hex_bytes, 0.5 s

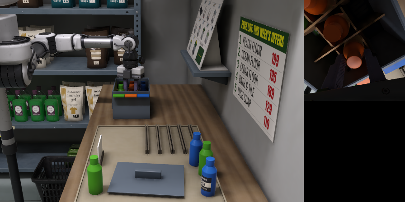R -89 470 1391, 1 100 -1, 94 -1 -35, 34. Base. Camera 587, 0 34 94, 100 -1 0

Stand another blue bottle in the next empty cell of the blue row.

6EC93D5EA7FE8008559E3800800800
